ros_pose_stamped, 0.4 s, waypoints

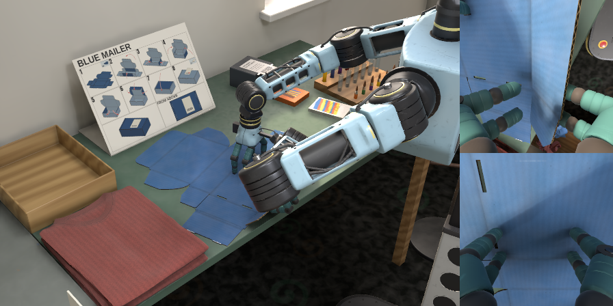R 507 3 816, 0 0 -100, 0 100 0, 87, tips 19 -52 131, 19 51 131, -19 52 131, -19 -52 131. L 372 160 831, 31 1 -95, -95 -1 -31, 34, tips 19 26 111, 19 -24 109, -19 -24 109, -19 26 110. Base. Camera -128 1197 1807, 41 -70 -58, -86 -51 0
right_pose: {position: {x: 0.5072, y: 0.0029, z: 0.8161}, orientation: {x: 0.002, y: -1.000, z: 0.001, w: 0.001}}
right_gripper: {position: 0.0868}
right_thumb: {thumb_x: 0.0186, thumb_y: -0.0517, thumb_z: 0.1314}
right_index: {index_x: 0.0186, index_y: 0.0513, index_z: 0.1310}
right_middle: {middle_x: -0.0186, middle_y: 0.0522, middle_z: 0.1306}
right_ring: {ring_x: -0.0186, ring_y: -0.0516, ring_z: 0.1313}
left_pose: {position: {x: 0.3718, y: 0.1601, z: 0.8307}, orientation: {x: -0.701, y: 0.696, z: -0.110, w: 0.113}}
left_gripper: {position: 0.0345}
left_thumb: {thumb_x: 0.0186, thumb_y: 0.0264, thumb_z: 0.1107}
left_index: {index_x: 0.0186, index_y: -0.0243, index_z: 0.1093}
left_middle: {middle_x: -0.0186, middle_y: -0.0243, middle_z: 0.1093}
left_ring: {ring_x: -0.0186, ring_y: 0.0260, ring_z: 0.1103}
base: {forward: 0.0000, left: 0.0000, turn_left: 0.000}

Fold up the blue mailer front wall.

right_pose: {position: {x: 0.5067, y: 0.0020, z: 0.8055}, orientation: {x: 0.004, y: -1.000, z: -0.001, w: -0.001}}
right_gripper: {position: 0.0889}
right_thumb: {thumb_x: 0.0186, thumb_y: -0.0508, thumb_z: 0.1319}
right_index: {index_x: 0.0186, index_y: 0.0539, index_z: 0.1309}
right_middle: {middle_x: -0.0186, middle_y: 0.0517, middle_z: 0.1308}
right_ring: {ring_x: -0.0186, ring_y: -0.0515, ring_z: 0.1317}
left_pose: {position: {x: 0.4275, y: 0.1450, z: 0.8400}, orientation: {x: -0.708, y: 0.706, z: -0.011, w: 0.015}}
left_gripper: {position: 0.0222}
left_thumb: {thumb_x: 0.0186, thumb_y: 0.0208, thumb_z: 0.1081}
left_index: {index_x: 0.0186, index_y: -0.0167, index_z: 0.1057}
left_middle: {middle_x: -0.0186, middle_y: -0.0167, middle_z: 0.1057}
left_ring: {ring_x: -0.0186, ring_y: 0.0180, ring_z: 0.1063}
base: {forward: -0.0001, left: -0.0002, turn_left: 0.000}
